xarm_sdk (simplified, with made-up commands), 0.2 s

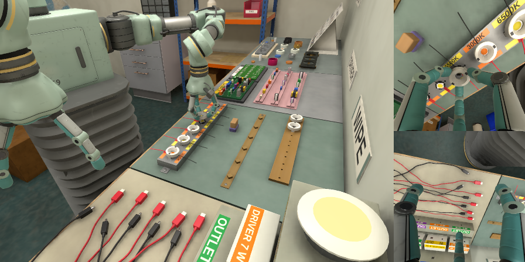R 433 -132 224, 0 0 -100, 0 100 0, 142, tips 0 -82 147, 71 41 147, -71 41 147. L 311 333 61, 0 0 -100, 13 -99 0, 34, tips 0 25 146, 22 -12 146, -21 -13 146. Base. Camera 837 -156 470, -62 55 -56, 69 72 -6
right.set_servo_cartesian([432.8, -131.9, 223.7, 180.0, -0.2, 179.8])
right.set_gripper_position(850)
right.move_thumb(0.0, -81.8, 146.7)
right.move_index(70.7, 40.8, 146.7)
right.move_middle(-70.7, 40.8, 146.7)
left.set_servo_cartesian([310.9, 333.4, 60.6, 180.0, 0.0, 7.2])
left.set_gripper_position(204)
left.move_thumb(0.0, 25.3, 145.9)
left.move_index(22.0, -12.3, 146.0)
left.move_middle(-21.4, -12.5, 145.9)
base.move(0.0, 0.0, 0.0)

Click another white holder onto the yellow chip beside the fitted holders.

right.set_servo_cartesian([432.9, -131.9, 223.7, 179.9, -0.2, 179.8])
left.set_servo_cartesian([311.7, 334.2, 57.2, 179.5, 1.0, 7.2])
left.set_gripper_position(112)
left.move_thumb(0.0, 4.7, 136.5)
left.move_index(-4.1, 2.4, 130.9)
left.move_middle(4.8, 2.1, 130.8)
base.move(0.0, 0.1, 0.0)
